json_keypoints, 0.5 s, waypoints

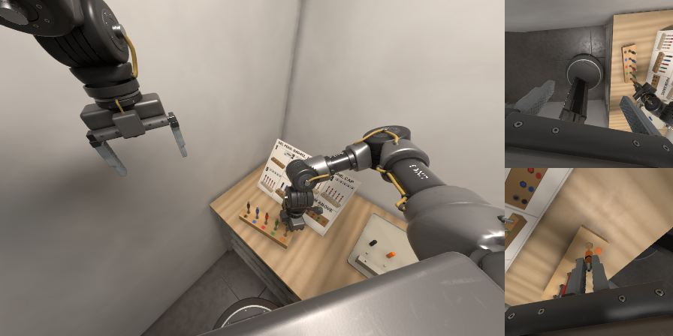R 388 -238 127, 0 0 -100, -100 6 0, 11. L 430 119 542, -8 -2 -100, 25 -97 0, 110. Base. Camera 128 -20 786, 67 -17 -72, -24 -97 0
{"right": {"points": [388.0, -238.0, 247.0, 403.7, -238.9, 127.0, 372.4, -237.0, 127.0]}, "left": {"points": [440.3, 121.6, 661.9, 446.3, 56.2, 542.3, 414.1, 182.1, 542.4]}, "base": [0.0, 0.0, 0.000]}

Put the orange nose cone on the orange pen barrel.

{"right": {"points": [387.6, -237.8, 245.7, 392.3, -251.6, 125.7, 381.7, -225.3, 125.6]}, "left": {"points": [440.6, 121.3, 662.1, 446.6, 55.9, 542.4, 414.4, 181.8, 542.6]}, "base": [0.0, -0.1, 0.000]}
